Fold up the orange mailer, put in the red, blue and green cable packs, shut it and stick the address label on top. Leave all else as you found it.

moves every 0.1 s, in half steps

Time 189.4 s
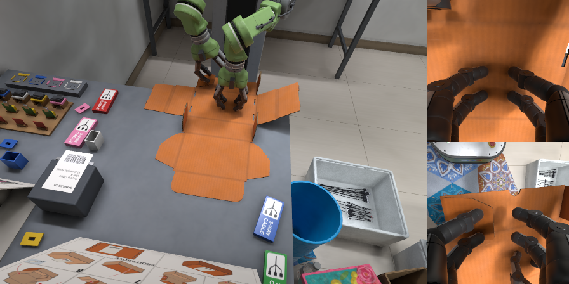C552 R506652439532595500594468485036t519475646i518526647m482526646r482473647e481601513 L519658410500600500599500486023t519520647i518480647m482479647r482521647e557601476

R516542500484500507500 Lr500502501
R506536499 Lm500497501
R502530498 Lt499505501i500494502
R502526498 Lm500498501
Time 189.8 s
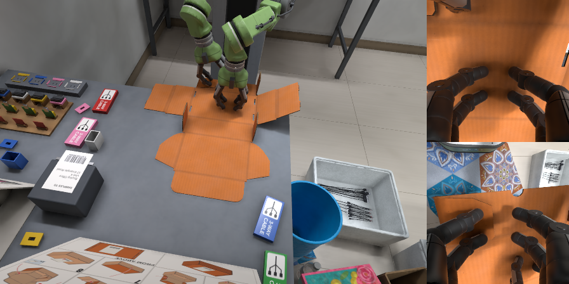C552 R506656439529596494595471486035t519475646i518526647m482526646r482478643e482605518 L519658410500600499599500486024t518520647i518480647m482479647r482521647e557601476

R492504498509498496500r500496503
R472464498523498491500t500499501r500495504 Lr500501501
R443440500529500490500t500499501r500493504 Lm500498501
R413444503522500493500r500495502 Lm500499501r500500501
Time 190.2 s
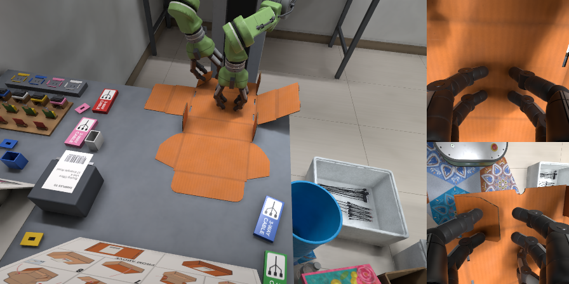C552 R499647439534594507593468482036t519474647i518526647m482526646r482473648e481600512 L519658410499600499599501486024t518520646i518480646m482479647r482521647e557601477

R412470489r500499500
R436490447498498500500r500501499e483494445 Le503504503
R450502419489500502500t500506500i500494500m500496501r500508499 Lm500500501
R440512427485500501500m500496500r500507499 Lr500499501
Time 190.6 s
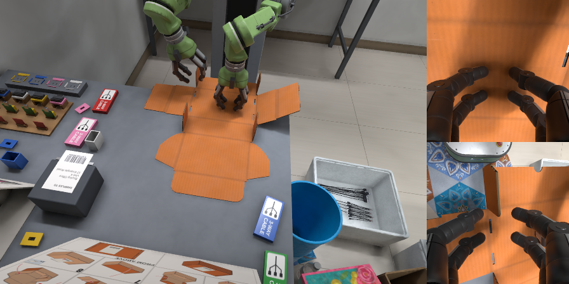C552 R486645429534594505593467483031t519477647i518524647m482524647r482476647e477597502 L519658410499600499599501486024t518520646i518480647m482479647r482521647e558601477

R421514458488500499500t500506500m500495500 Li500493502
R407516494492500498500t500504499i500495499m500495499r500504499
R405514522497502497500t500509497i500487496m500486496r500513496 Lt500504502m500501501
R414514545501502494500t500502500i500498500m500499500r500501500 Lr500499501
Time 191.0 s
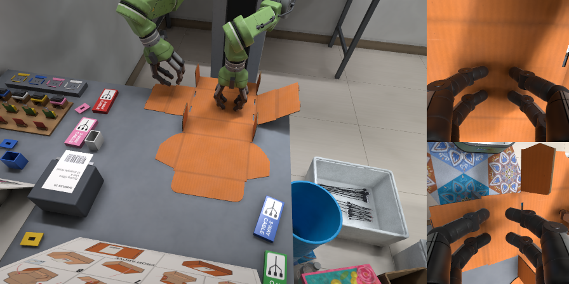C552 R467648429537593500592463485014t519485645i518514645m482515645r482485645e471599500 L519658410499600499599501486025t518521647i518480647m482479647r482521647e558601477

R421516554503500495500t500498501i500502501m500501501
R420524548503500497500 Lm500501500r500498500
R433524532504500499500
R464516513i500501500
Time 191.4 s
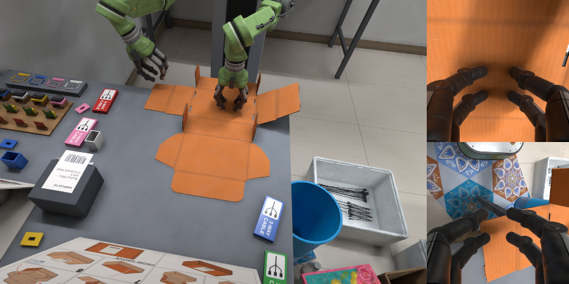C552 R452651438540592502591461484022t519481647i518519647m482519647r482481646e467599503 L519658410499600499599500486025t518521647i518479647m482479647r482521647e557601477

R491506502502500500500 Lt500503501i500495501r500498500
Lm500502500
hold
R497516497 Lr500497500
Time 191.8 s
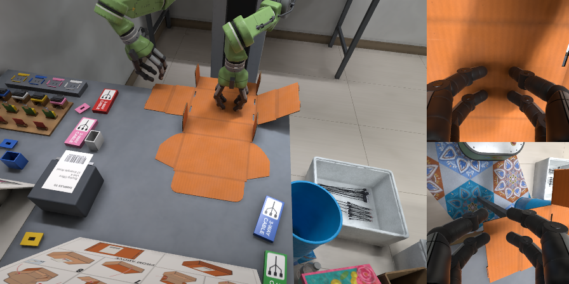C552 R452651439540592502591461484022t519481647i518519647m482519647r482481646e466599503 L519658410499600499599500486026t518520647i518479647m482479647r482521647e557601477

R486538499 Li500496502
R490548498
R517544496 Li500497502
R534524493 Lm500502500
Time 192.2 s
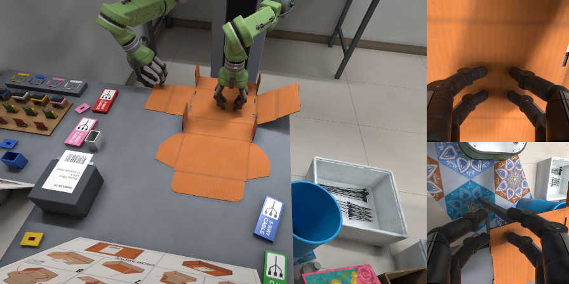C552 R453659438540592502591461484022t519481647i518519647m482519646r482478647e466602502 L519658410499600499599500486026t518521647i518479647m482480647r482521647e557601477

R532494495 Lm500502500
R526466495r500505499 Li500497501m500502499
R524440495r500506499 Lt500502501
R528426494 Lm500502499
